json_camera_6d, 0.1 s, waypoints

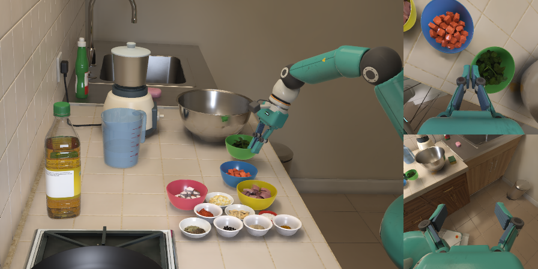R 735 -250 1795, -81 29 51, 44 -28 85, 96. L 153 38 1581, -44 85 28, -55 -50 66, 3. Camera 696, 8 -92 -38
{"right": {"position": [0.735, -0.250, 1.795], "rotation": [-0.392, -0.915, -0.099, 0.441, -0.281, 0.853], "gripper": 0.096}, "left": {"position": [0.153, 0.038, 1.581], "rotation": [-0.707, -0.137, -0.694, -0.554, -0.502, 0.664], "gripper": 0.003}}

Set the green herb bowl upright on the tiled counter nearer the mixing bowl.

{"right": {"position": [0.736, -0.250, 1.794], "rotation": [-0.391, -0.915, -0.099, 0.441, -0.281, 0.852], "gripper": 0.096}, "left": {"position": [0.153, 0.040, 1.583], "rotation": [-0.707, -0.137, -0.694, -0.555, -0.502, 0.664], "gripper": 0.000}}
